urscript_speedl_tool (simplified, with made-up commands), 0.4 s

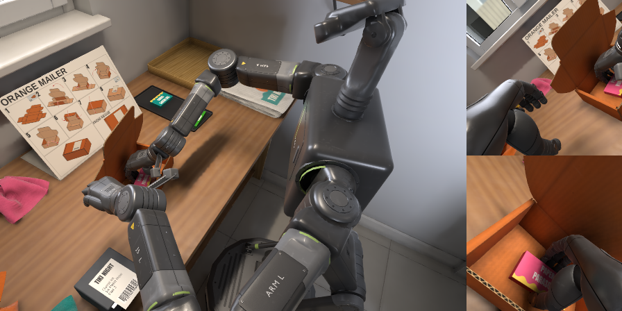R -224 833 639, 1 100 4, -100 0 10, 48, tips 15 11 125, 21 74 126, 4 74 125, -13 74 122, -28 70 109. L -231 655 420, -19 97 14, 78 24 -58, 62, tips 15 -8 124, 21 -85 125, 4 -86 125, -12 -86 122, -26 -85 110. Base. Camera 856, 8 73 68, 99 -10 0

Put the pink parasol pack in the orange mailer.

right: speedl(in_tool([-0.041, -0.030, -0.155, 0.00, 0.00, 0.00]), a=5)
right: rq_move(78)
right: set_thumb([0.000, -0.023, 0.000])
right: set_index([0.000, 0.032, 0.000])
right: set_middle([0.000, 0.032, 0.000])
right: set_ring([0.000, 0.034, 0.000])
right: set_little([0.000, 0.040, -0.001])
left: speedl(in_tool([0.000, 0.000, 0.000, 0.00, 0.00, 0.00]), a=5)
left: rq_move(90)
left: set_thumb([0.000, 0.000, 0.000])
left: set_index([0.000, 0.000, 0.000])
left: set_middle([0.000, 0.000, 0.000])
left: set_ring([0.000, 0.000, 0.000])
left: set_little([0.000, -0.004, -0.001])
set_base([0.000, 0.000, 0.000])
